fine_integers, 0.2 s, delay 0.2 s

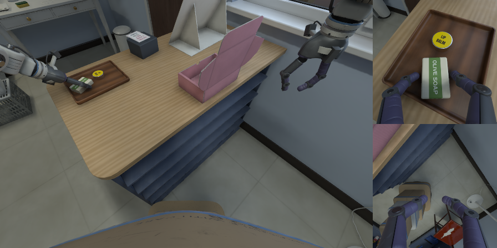R 445 -320 1016, 0 -1 -100, -4 -100 1, 29, tips 0 -23 146, 0 23 146. L 617 464 883, 53 -22 -82, -37 -93 0, 66, tips 0 41 146, 0 -41 147. Base. Head 0 54. Camera 99 1 1312, 58 0 -82, 0 -100 0
44525,-32047,101631,31354,-597,61,2919,0,-2323,14638,0,2256,14647,61727,46361,88274,28377,-5471,8949,6557,0,4136,14610,0,-4082,14675,0,0,0,-7,9507

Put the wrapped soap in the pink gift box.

44514,-32046,101639,31362,-600,48,2919,0,-2347,14645,0,2290,14657,61758,46352,88324,28389,-5476,8936,5498,0,3636,14610,0,-3582,14674,-2,9,3,-7,9507
